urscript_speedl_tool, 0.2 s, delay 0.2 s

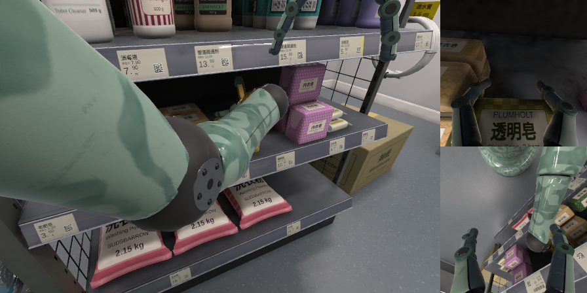R 102 29 218, 0 100 0, -93 0 37, 83, tips 0 -50 96, 0 49 97. L 25 212 485, -34 45 83, 92 -1 38, 54, tips 0 33 96, 0 -32 96. Camera 304, 0 54 84, 100 0 0

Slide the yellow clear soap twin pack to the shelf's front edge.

speedl(in_tool([0.000, 0.000, 0.000, 0.00, 0.00, 0.00]), a=5) # right
rq_move(0) # right
set_thumb([0.000, 0.000, 0.000]) # right
set_index([0.000, 0.000, 0.000]) # right
speedl(in_tool([0.043, -0.002, -0.028, -0.01, 0.35, 0.00]), a=5) # left
rq_move(85) # left
set_thumb([0.000, 0.000, 0.000]) # left
set_index([0.000, 0.000, 0.000]) # left
